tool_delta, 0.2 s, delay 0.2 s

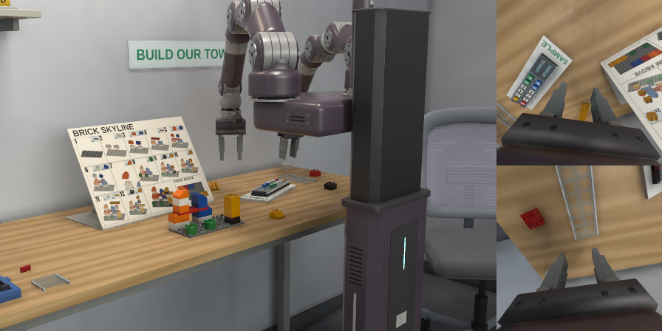R 149 396 2247, -12 98 13, -75 0 -67, 47. L -58 340 1907, 0 100 0, -100 0 -10, 46. Base. Camera 1261, 0 19 98, 100 1 0

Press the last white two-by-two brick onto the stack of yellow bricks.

R500501500500500500500 L501501500500500500500 B567424500
